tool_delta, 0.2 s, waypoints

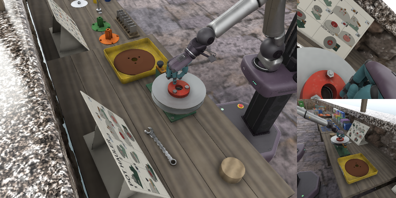R 123 746 801, -14 99 -7, -88 -16 -45, 0, tips 21 44 80, 18 46 124, 6 43 74, -10 40 66, -22 39 60. Base. Camera 1674, 1 73 68, 100 -1 0

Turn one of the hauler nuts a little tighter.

R478495499500500501500t500501500i499504501m500500500r500500500l500500500 B500500499
